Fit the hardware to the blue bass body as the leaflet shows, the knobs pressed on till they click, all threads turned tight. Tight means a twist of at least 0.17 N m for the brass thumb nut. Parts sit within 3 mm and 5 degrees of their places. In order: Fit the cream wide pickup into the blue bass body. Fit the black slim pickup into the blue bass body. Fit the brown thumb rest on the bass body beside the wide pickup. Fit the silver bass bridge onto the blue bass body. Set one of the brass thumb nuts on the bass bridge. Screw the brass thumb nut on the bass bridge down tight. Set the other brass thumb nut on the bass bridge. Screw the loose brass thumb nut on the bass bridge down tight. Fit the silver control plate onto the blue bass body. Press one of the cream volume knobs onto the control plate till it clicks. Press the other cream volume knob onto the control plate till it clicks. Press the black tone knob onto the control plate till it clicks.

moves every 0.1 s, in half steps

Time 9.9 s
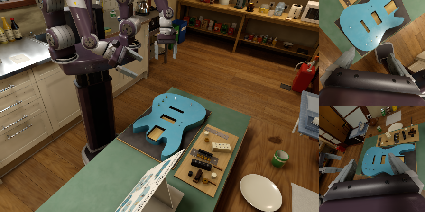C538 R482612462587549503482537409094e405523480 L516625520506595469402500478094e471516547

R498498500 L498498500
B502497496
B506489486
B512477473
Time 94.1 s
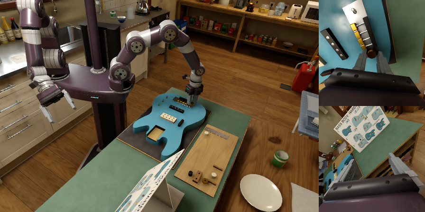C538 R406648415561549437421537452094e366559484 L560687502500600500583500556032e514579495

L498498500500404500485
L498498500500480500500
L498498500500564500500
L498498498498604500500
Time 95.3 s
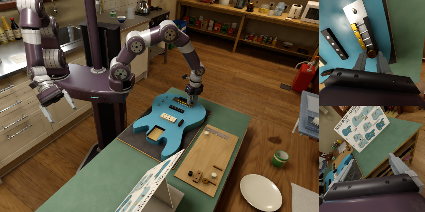C538 R406648414561549437421537452094e366559484 L560688502500600499583500556032e513579495

L498498500502404500485
L498498500500482500500
L498498500498564500500
L498498500500604500500
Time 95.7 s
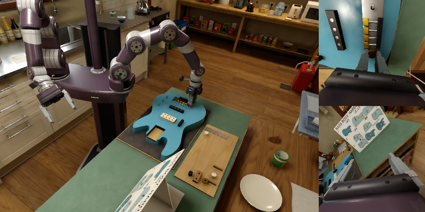C538 R406648414561549437421537452094e366559484 L560688502500600499573500569023e513579495

L498498500500612500500
L498498500500612500500
L498498500498596500510
L498498500500518500509
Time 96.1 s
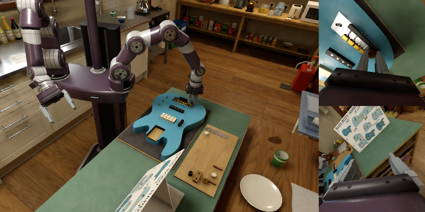C538 R406648414561549437421537452094e366559484 L561688502500600499600500496033e514579495

L498498500500436500500
L498498498500396498500
L498498500502388500500
L498498500502388500500
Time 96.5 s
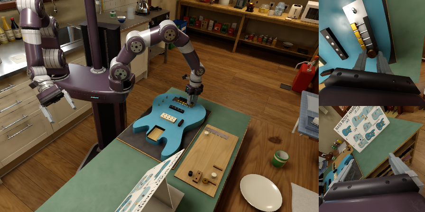C538 R406648414561549437421537452094e366559484 L561688502501600499588500547032e514579495

L498498500500396500500
L496498500500434500500
hold
hold
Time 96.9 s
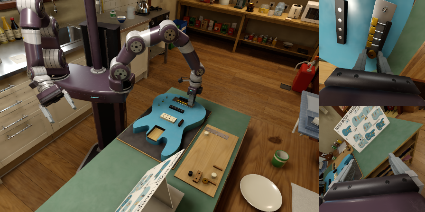C538 R406648414561549437421537452094e366559484 L560688502500600500546500589032e513579495

hold
L500498500498546500485
L498498500498594500500
L498498500500610500500
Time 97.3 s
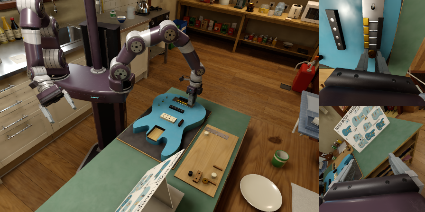C538 R406648414561549437421537452094e366559484 L561688502500600499573500569023e513579495

L498498500500612498500
L498498500500612498500
L498498500500596500510
L498498500500520500509
